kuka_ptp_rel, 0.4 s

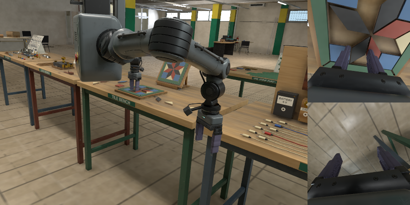R joints -24 100 8 122 -71 0 125, 332 -450 55, 0 0 -100, 0 100 0, 94. L joints 57 89 -70 115 -79 -6 -40, 333 485 33, 0 0 -100, 42 -91 0, 46. Torso joints 403. Base. Camera -165 -1126 460, 36 88 -30, 93 -36 5

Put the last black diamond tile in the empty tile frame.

L: PTP_REL {A1 0.43, A2 0.21, A3 0.52, A4 0.33, A5 -0.85, A6 0.44, A7 0.22}
L: GRIP(51.0)
